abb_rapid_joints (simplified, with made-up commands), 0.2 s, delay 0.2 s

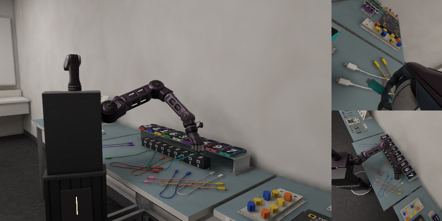R joints 132 56 86 100 -139 -25 46, -92 -598 108, 2 -2 -100, -99 -13 -1, 0, tips 15 31 90, 16 44 91, 6 38 53, -8 36 47, -18 35 43. Torso joints 651. Base. Camera -1368 -94 569, 95 -25 -17, -25 -97 1
MoveAbsJ [131.5,55.7,85.8,99.7,-138.9,-25.2,45.5], v10, fine, tool0;
g_MoveTo 0.0;
Set_thumb [15.0,31.2,90.2];
Set_index [16.1,43.7,91.2];
Set_middle [5.8,37.6,52.7];
Set_ring [-8.1,35.6,46.7];
Set_little [-18.4,35.1,43.0];
Set_torso [650.5];
Set_base [0.0,0.0,0.0];

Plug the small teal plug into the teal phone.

MoveAbsJ [136.6,67.0,80.4,80.4,-137.3,-26.6,37.2], v400, fine, tool0;
Set_thumb [16.9,46.2,81.2];
Set_index [18.9,29.7,81.2];
Set_middle [5.8,37.6,52.6];
Set_ring [-8.2,34.8,47.1];
Set_little [-18.1,35.2,43.1];
Set_base [0.0,-0.1,0.0];
